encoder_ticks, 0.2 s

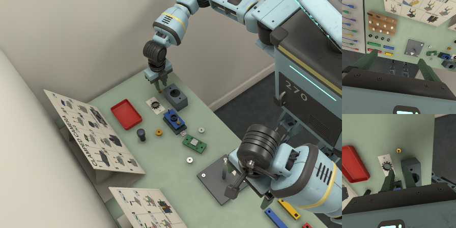R joints 89 88 -93 105 84 -73 -72, 358 -520 96, 0 0 -100, -100 0 0, 26. L joints 115 22 -70 83 98 -115 65, 485 116 405, 0 0 -100, 0 -100 0, 110. Torso joints 489. Base. Camera 761 294 1208, -26 -50 -83, -81 58 -9
3066,3045,989,3243,3009,1222,1232,26,3361,2304,1250,2998,3162,741,2782,110,489,0,0,2048

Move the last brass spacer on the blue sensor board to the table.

3082,3017,1021,3301,3006,1168,1315,26,3361,2304,1250,2998,3162,742,2783,110,489,0,0,2048
